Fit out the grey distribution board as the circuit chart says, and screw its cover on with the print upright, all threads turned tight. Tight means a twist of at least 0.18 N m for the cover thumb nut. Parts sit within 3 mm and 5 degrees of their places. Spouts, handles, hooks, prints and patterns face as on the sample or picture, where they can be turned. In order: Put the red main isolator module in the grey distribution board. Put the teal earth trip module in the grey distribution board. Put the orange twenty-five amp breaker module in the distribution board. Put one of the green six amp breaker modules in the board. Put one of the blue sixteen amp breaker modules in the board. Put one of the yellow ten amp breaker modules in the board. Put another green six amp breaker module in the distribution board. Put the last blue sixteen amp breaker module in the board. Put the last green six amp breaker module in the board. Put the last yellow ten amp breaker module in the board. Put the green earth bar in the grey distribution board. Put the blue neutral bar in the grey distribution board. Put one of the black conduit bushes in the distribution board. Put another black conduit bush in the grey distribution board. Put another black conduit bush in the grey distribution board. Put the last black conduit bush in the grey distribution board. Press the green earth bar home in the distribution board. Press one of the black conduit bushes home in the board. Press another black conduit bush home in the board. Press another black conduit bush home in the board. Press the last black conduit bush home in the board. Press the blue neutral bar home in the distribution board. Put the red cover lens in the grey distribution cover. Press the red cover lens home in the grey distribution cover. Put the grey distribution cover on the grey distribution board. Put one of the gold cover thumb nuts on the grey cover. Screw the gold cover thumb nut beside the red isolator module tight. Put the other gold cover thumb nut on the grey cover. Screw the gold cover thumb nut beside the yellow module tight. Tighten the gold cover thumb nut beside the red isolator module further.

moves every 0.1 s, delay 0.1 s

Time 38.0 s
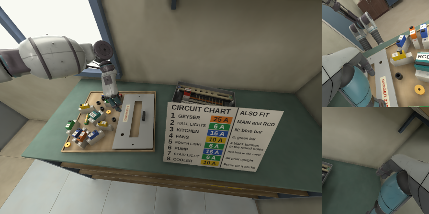C552 R643555305500600500556500583119t521486652i530630654m506630655e663512172 L444629355512599503482500598046t521488653i522396655m509446592e364546304 E503552

L450501485500538507500e490492490
L452501485501536507500e487492486
L460504486501530506500e487494486
L469504490501523505500
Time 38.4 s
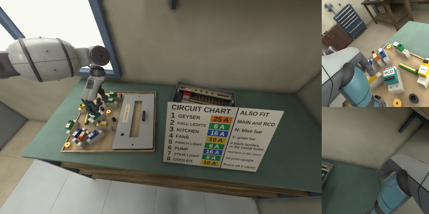C552 R643555305499600500556500583119t521486652i530630654m506630655e663512172 L422629348505600499537499593046t521488653i522396655m509446592e359543299 E503552

L482503494501514503500
L491503497500507502500
hold
hold
